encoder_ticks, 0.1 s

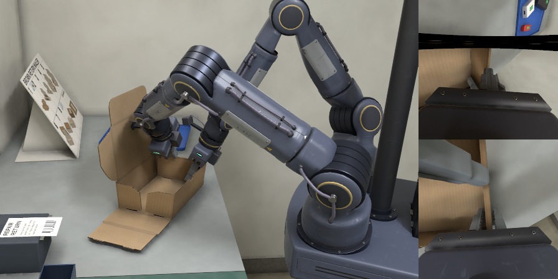R joints -41 49 -31 114 -36 6 54, 488 -88 24, 41 1 -91, 1 -100 0, 23. L joints -4 58 21 79 3 40 12, 544 -81 87, 0 -65 -76, 1 -76 65, 0. Torso joints 486. Base. Camera 19 1105 632, 31 -88 -36, -94 -34 4
1579,2608,1698,3344,1644,2116,2657,23,2008,2705,2283,2942,2085,2506,2186,0,486,0,0,2048

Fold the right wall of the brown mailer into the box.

1582,2605,1701,3342,1643,2121,2655,12,1996,2721,2262,2941,2071,2493,2195,0,484,0,0,2048
